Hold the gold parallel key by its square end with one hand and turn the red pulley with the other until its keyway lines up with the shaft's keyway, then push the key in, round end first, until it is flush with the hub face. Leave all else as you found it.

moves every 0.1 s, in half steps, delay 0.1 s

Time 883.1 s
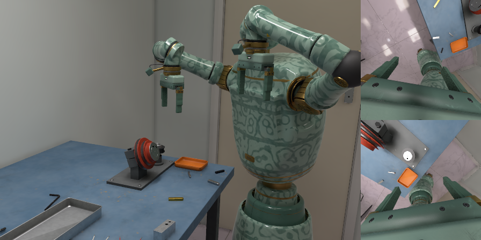C513 R493570586501600500453500588110e483521658 L556544522501600500454500589110e607518479

hold
R500498496497504499500 L489510497500494500500
R499498487492510498500 L471526489499484498500
R497500479487516498500 L451544482497474495500
R497502474483520498500 L437558479497468495500
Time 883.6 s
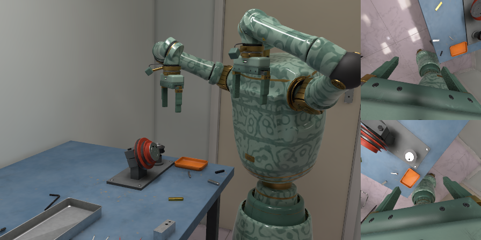C513 R493570584502600495459506591110e482523658 L549550520503600499444502583110e603520478

R495502471480520498500 L430566475497464495500
R496502470482520497500 L428568475495464496460
R496500470482522497500 L428570475496464498460
R495500471480520498500 L430568475496464498460
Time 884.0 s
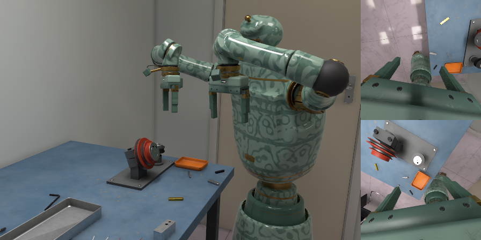C513 R492571577502598481475519595110e480528658 L533565514507600499424506565071e591526479

R495502471480520498500 L450550481495456499469
R495502471482522497500 L477522492494444501500
R496502470482522497500 L497502499493428504500
R496504470480520498500 L503498501493416504500
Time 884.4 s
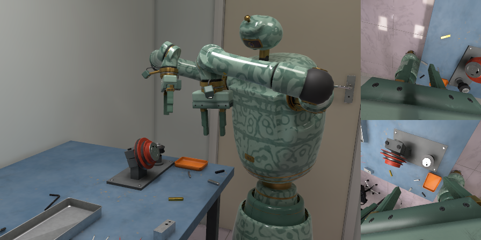C513 R491571570500594467491533594110e479533659 L527571512509600498404509527040e586530479

R493506472480520498500 L500500500492408502500
R493506472482520497500 L500500500492404502500e490524499
R495504471482520497500 L501498502490404503500
R495504471480522498500 L503500501490404503500
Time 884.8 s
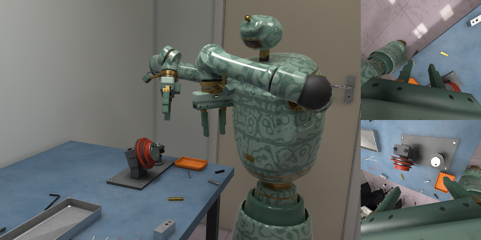C513 R489573563497589455506546589110e478538658 L527571512509600498410507457040e585534479

R494508473480522498500 L501498502492412502500
R492508474482520497500 L500500500495424503500
R492508474482520497500 L483518494496440500500
R495510475483522498500 L454548485496456498500
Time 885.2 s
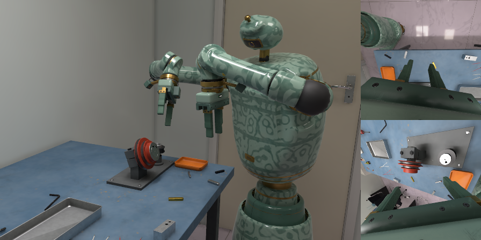C513 R488574557491582444521557579110e478544658 L525573511509600498449503414040e583538479

R493514476483522498500 L434568478495464496500e453528518
R491514477480520498500 L433572476495466496500e450530522
R495514480480520498500 L436574477495466496500
R494514482480522498500 L436576477496466498500
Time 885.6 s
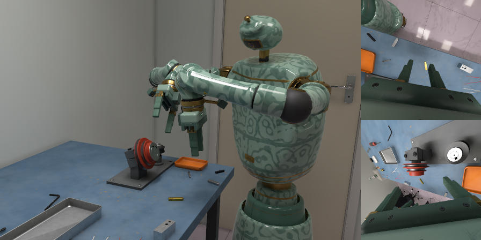C513 R486578552483574435535566566110e478550657 L511588507514599499475503403040e572545484

R494518482482522497500 L439578478496466498500
R494520485482520497500 L442580480496466498500
R494516490483518498500 L456574484496468498500
R497512495486516499500 L474562492496474498500
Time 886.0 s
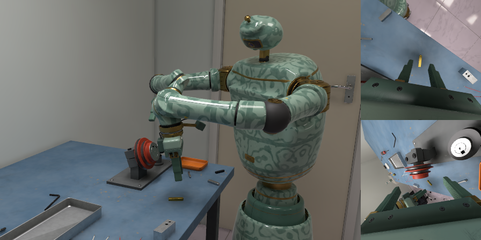C513 R485582549474566429546573550110e478558656 L498606503518598501501501400040e562554491

R501508497493510500500 L488538495496486500500
hold
L500500500499498503500
hold
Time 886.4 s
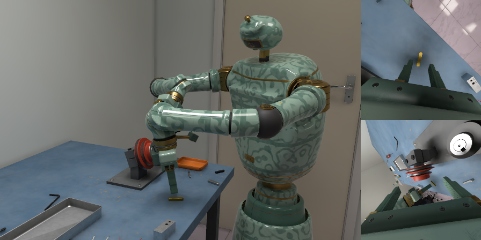C513 R485583549471563428549574546110e478560656 L497611502518598501508500400040e560557493

hold
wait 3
R501498502 L500496500
hold
L501498502
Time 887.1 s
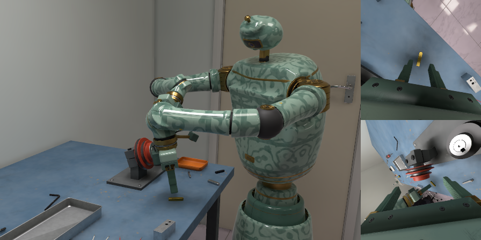C513 R485583549471563428548574546110e478559656 L497610502517598501508500400040e560556493

hold
hold
L498520504500502500490
L494538506500504500500
L494542506500504500500
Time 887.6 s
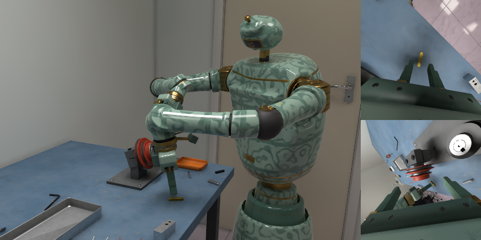C513 R485583549471563428548574546110e478559656 L496615503518598501507500400030e559559494

L496532505
L499520503
L499510503
L500504500
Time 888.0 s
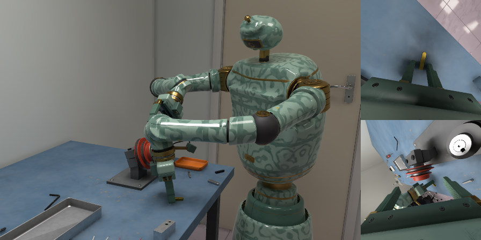C513 R485583549471563428548574546110e478559656 L495620503517598501506500400030e559561496

hold
hold
L500504500500500500490
hold
R501502497498500501500 L501504497498500501480
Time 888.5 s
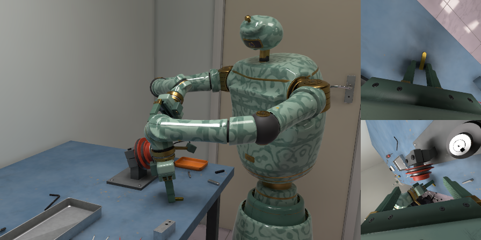C513 R485583549471563428548574546110e478559656 L495620504517598501505500400020e558562496

R493516481496500500500
R486534460491498501500
R478550441487498501500 L501504497499500498500
R474558432486498499500 L501500497
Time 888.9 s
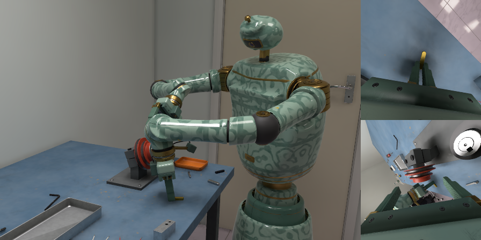C513 R483588543471560425548577543110e480567652 L495620504517599501505500400009e558562496

R480546445487498501500 L501488497
R490524467489498502484 L501472497500498500500
R498506485 L501444502500486500500
R501500497497500499482 L502430503500474500500
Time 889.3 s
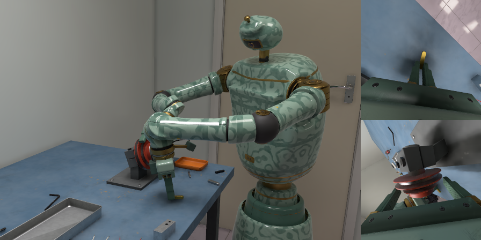C513 R479596532473554420548580537094e483574648 L495616503518598501507500400009e558558495

L503448501499472503500
L502478499499476503500
L502494499501484502500
hold
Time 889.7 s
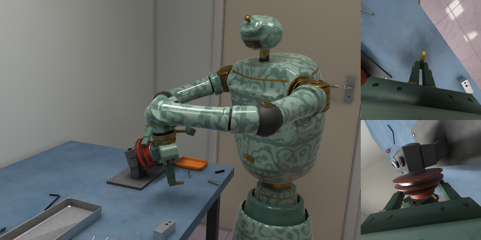C513 R479596532473553420548580537082e483574648 L495607503516599504526500403009e560555493

R501500502500500500500
hold
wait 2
R501500502513496495500 L501496502498494501500
R501502502526490489500 L502494499499484503500
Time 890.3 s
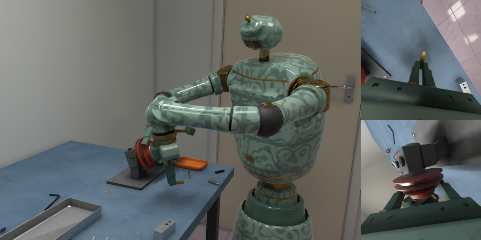C513 R479596532473554420548579538082e482572647 L495607503515599505528500404009e560555493

R501502502530488487500 L502492496499478503500
R502500503531488486500 L502490499499476503500
R502500503534488487500 L502490499498476504500
R502500503534488487500 L503490498498476504500
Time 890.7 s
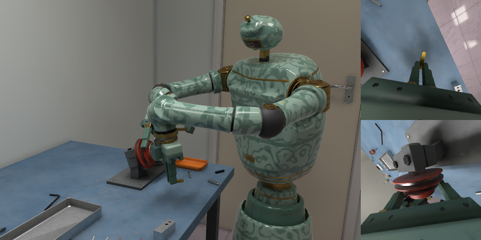C513 R479597532487574434550563560082e481561640 L496605503513599506543500410009e562556492

R502500503531488486500 L502488496499474503500
R502500503531488486500 L502488496499474503500
R502498503532488488500 L503490498498474504500
R502498503532490488500 L503490498498474504500
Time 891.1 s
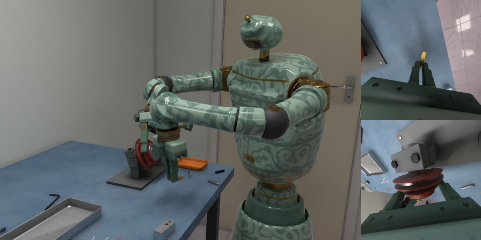C513 R480598533502589454547540579082e483551629 L496603502509599507560500420009e564556490

R502498503530490487500 L502490499497476502500
R502496503524492489500 L502488499497476502500
R503496501517496493500 L503488498498474504500e509490492
R503494501510498497500 L505490497498474504500e507488492
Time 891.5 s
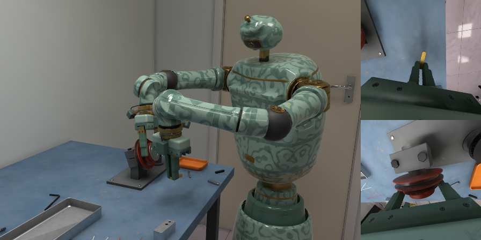C513 R480598534513596475543518589082e489546618 L496601501506600506574500433009e566556489

L505488497497476502500
R502494499500502500516 L503488498498476501500
L503488498497474502500
R501498502 L502490496497474502500
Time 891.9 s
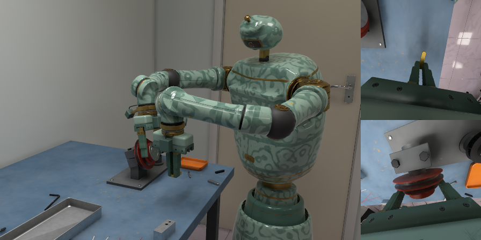C513 R480597534514596477542515589098e489545617 L497599500503600505586500449009e567555487

R498502501491504505500 L502490496497476502500
R497502499480508509500 L502490496497476502500e510492494
R498500501474510511500 L503488498497474502500e506490494
R500498500472512512500 L503488498497474502500
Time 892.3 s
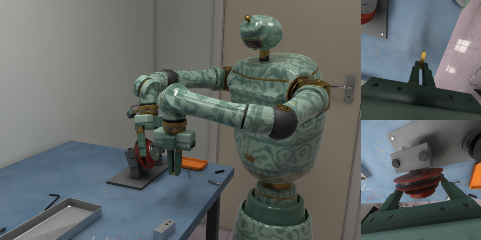C513 R479598533508594468545525586098e485548625 L497597499501600503594500466009e568554486

R502498499479508508500 L503490498498476501500
R502498499489504504493 L504490495498474501500
R500498500495502503500 L504490495496474500500
R503498501498500501487 L505490497496476500500e503488498
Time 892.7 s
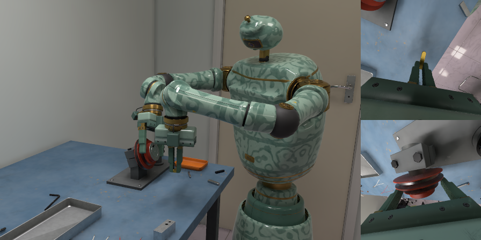C513 R479597533501589455548539579091e483551630 L498595498500600501599500486009e569554486

L503488498496476500500e503484498
R500498500502498499500 L504488495498474501500e501484497
R501500502510496497500 L504490495498474501500e501488497
R501500502517492493500 L504490495496474500500
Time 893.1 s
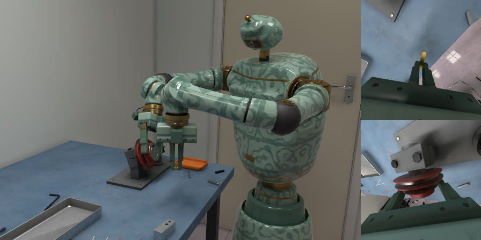C513 R480597533502590456548538579082e483551629 L499593497500600498600500505009e570550485

R501500502526490489500 L505488497496474500500
R501500502528490488500 L503488498497476499500e500484500
R503498501521492492500 L504490495497476499500e500482500
R503498501510496497500 L505488497497474499500
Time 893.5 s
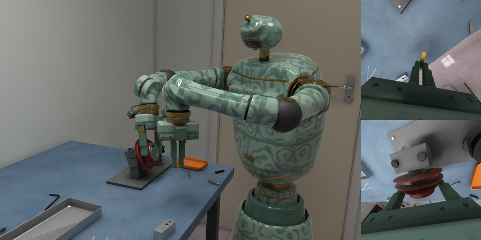C513 R480598534512596475543518588082e489545618 L499591496501600496597500524009e570548485

R502496499503498498500 L505488497497474499500
R502496499502500499520 L505488497496476498500
L505490497496476498500
R501498502 L505490497497474499500
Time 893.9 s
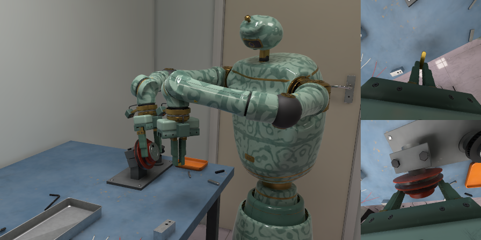C513 R480597533514597478542515589102e490545616 L500589496504600494590499543009e569546486

R499492505 L503490498497474499500e497484502
R497482506 L503488498496474498500e499476503
R499468510488502503500 L505488497496474498500
R501460513476506507500 L507488496497476499500
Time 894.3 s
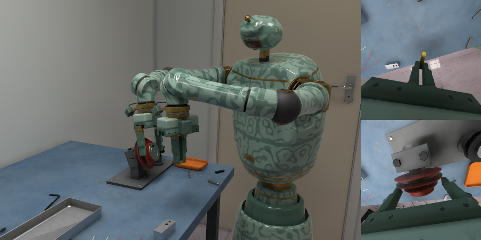C513 R479595534513596477543516589102e488544620 L501587495506599492580500560009e569543486

R501464518470510508500 L503490498497476499500
R503472517467512510500 L504492502496474498500e494484506
R506480518467512510500 L500496521496474498500e493486508
R508484518467510510500 L498498545499474498500
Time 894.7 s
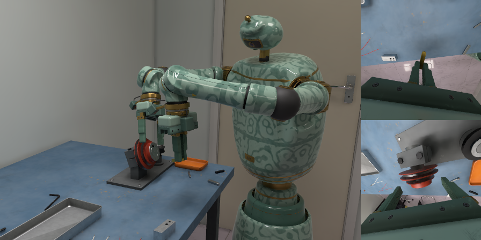C513 R480588538504589454547539579102e480547637 L501585495510599491567500574009e567540487

R509490520467510510500e486542568 L493500568499476498500
R510492522467510510500e492546567 L490498582498476497500e467492526
R512494521467510510500 L487498586498474497500e463490533
R514496520467510510500 L484496581499474498500
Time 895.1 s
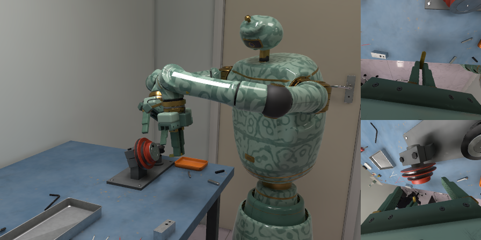C513 R481585542493574433549561562102e478556652 L500585510513599492552500586009e561540493

R514502520468510512500 L481500571499480498500
R514504520468510512473 L476500562499484498500
R513504518471508510500 L472498555
R512504514476506507460 L472498548
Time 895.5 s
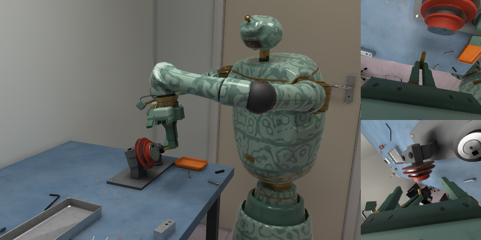C513 R484586547482555418548577541079e480567663 L495585525516598493539500592009e552540502

R508504507487504505460 L479498531501500502500
R503502501497502502460 L485500518
R500500500500500500477 L493498508
hold
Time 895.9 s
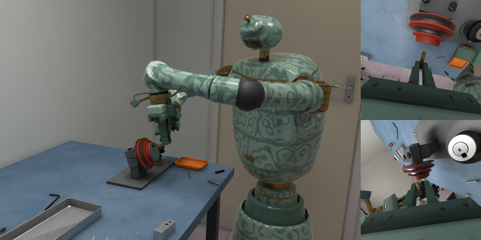C513 R486586548479547414547582534012e481571665 L491585532516598493538500592009e548540506

hold
R502498499
L500500500
L494502506
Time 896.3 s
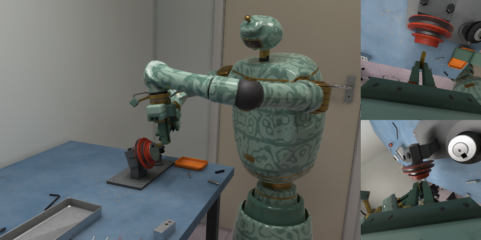C513 R485586548479547414547582534012e481571665 L490585532516599493538500592009e548540506

L489504509500498500500
L489504509
L491502505
L495502503
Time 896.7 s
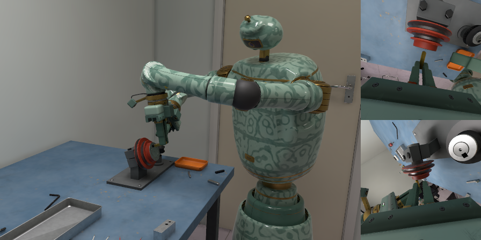C513 R485586548479547415547582534012e481571665 L488586533516598494538500593009e547540509

L495502503
L495500503
L497500502
hold
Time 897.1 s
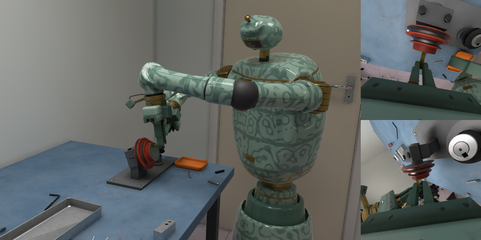C513 R485586548479547415547582534012e481571665 L487587534516598494538500593009e546541511

hold
L495500503
L491502505
L485504506498500501500
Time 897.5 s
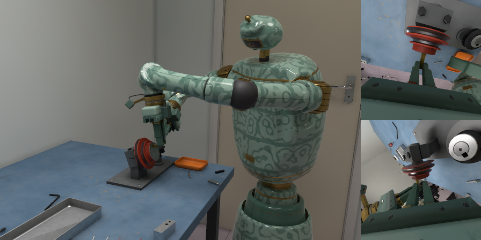C513 R486586548479547415547582534012e481571665 L486587534517598494538500593009e545541512

L485504506
L485504506
L484504505
hold
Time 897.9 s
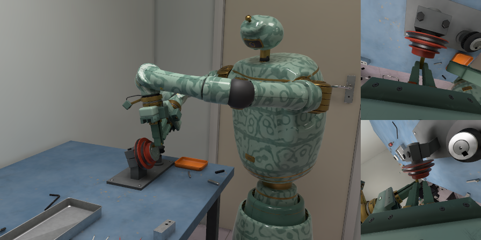C513 R486586548479547415546582534012e481571665 L484588535517598493538500593009e543541515

L492502502501500502511
hold
L503498501
R503498501 L516492495500500504500
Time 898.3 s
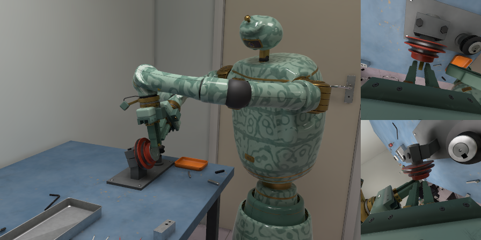C513 R485586548479547415547582534012e481571665 L483588536517598494538499592020e543541516

L527486491
L526488489502500503500
L519490493502500503500
L512494497
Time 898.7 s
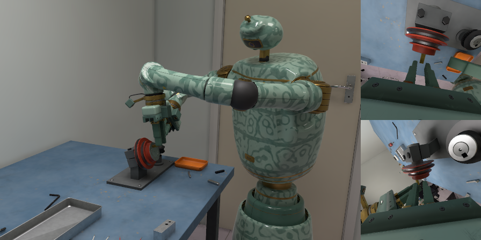C513 R485586548479547414547582534012e481571665 L487586534514599494538500592020e547541508

hold
hold
L500500500500500500495
hold
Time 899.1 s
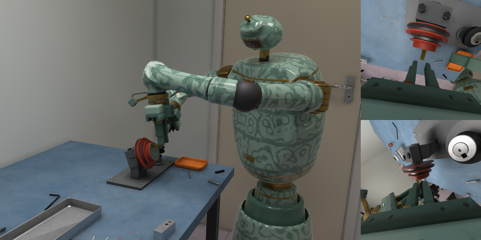C513 R485586548479547414547582534012e481571665 L488586533513599494538500592020e548541507

hold
hold
L503498501500500500485
hold
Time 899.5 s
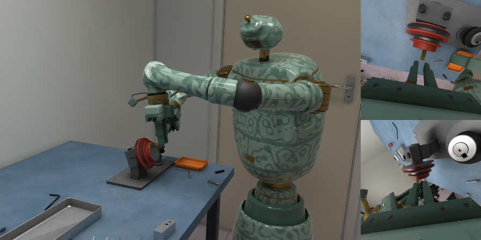C513 R485586548479547414547582534012e481571665 L488586533513599494538500592000e548541507

L498498501
L491502505
L484506509
L480508509
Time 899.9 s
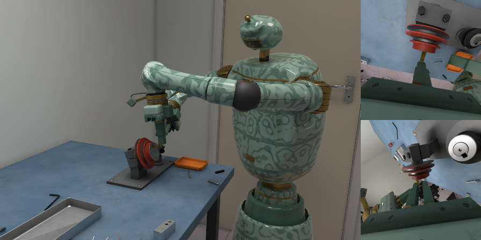C513 R485586548479547415547582534012e481571665 L486586534513599495538500592000e546541510

L479508508
R500500500 L477508509
L478508510
R500500500 L482506508
